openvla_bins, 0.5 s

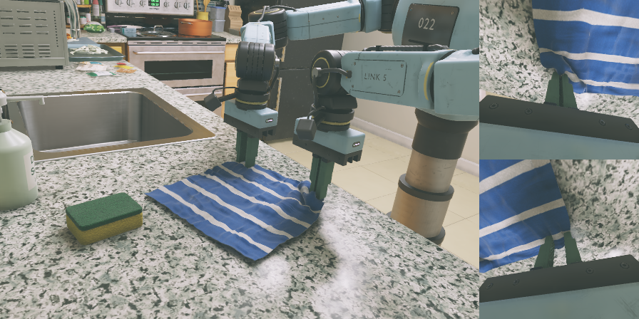R 12 4 834, -8 92 39, -63 -35 70, 18. L 139 55 704, -8 92 38, -63 -35 70, 3. Camera 1255, 8 -92 -39

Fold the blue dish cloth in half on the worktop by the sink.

131 130 124 128 128 129 9 128 128 128 128 128 128 13
